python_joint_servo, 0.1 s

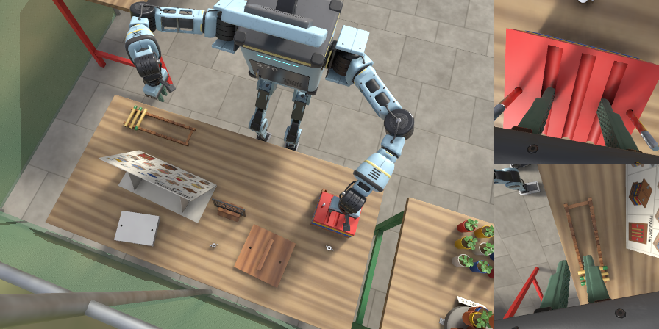R joints 133 74 -95 112 -76 105 -50, 396 -398 319, 0 0 -100, 100 0 0, 20. L joints 119 50 -122 74 -75 70 18, 557 423 116, 1 -2 -100, 0 -100 2, 56. Torso joints 471. Base. Camera 946 215 1540, -30 -15 -94, -35 94 -3
right.servo_j([2.322, 1.286, -1.655, 1.951, -1.327, 1.838, -0.879])
right.gripper.move(0.020)
left.servo_j([2.080, 0.880, -2.123, 1.283, -1.310, 1.215, 0.318])
left.gripper.move(0.056)
torso.move(0.471)
base.move(0.000, 0.000, 0.000)

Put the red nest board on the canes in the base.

left.servo_j([2.079, 0.886, -2.122, 1.289, -1.310, 1.206, 0.317])
left.gripper.move(0.066)
